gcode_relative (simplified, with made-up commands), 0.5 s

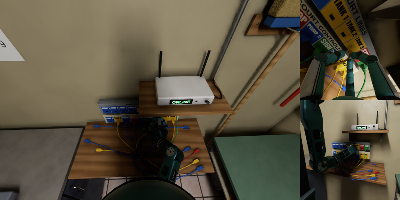R 547 -65 1054, 99 -6 -9, -1 -87 49, 16, tips 0 -24 153, 9 5 152, -13 7 152. Base. Camera 110 -2 1678, 68 -2 -73, -3 -100 0

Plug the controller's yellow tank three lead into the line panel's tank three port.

G91 G1 X0.0 Y0.0 Z0.0 A0.0 B0.0 C0.0 S10.1
M100 (middle) 6.8 -4.1 0.4
